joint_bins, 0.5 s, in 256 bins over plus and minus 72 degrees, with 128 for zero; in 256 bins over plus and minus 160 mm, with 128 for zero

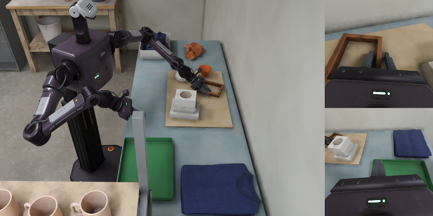R joints 33 65 -21 137 -62 -23 -78, 484 -132 269, 67 47 -58, 57 -82 0, 0. L joints 16 74 -45 86 -3 -12 -99, 597 493 31, 83 5 -55, 6 -100 0, 34. Torso joints 766. Base. Camera 1095 -1023 1232, -37 66 -65, 88 48 -1

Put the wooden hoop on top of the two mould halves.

128 128 128 128 128 128 128 1 128 128 128 128 128 128 128 5 128 128 128 128
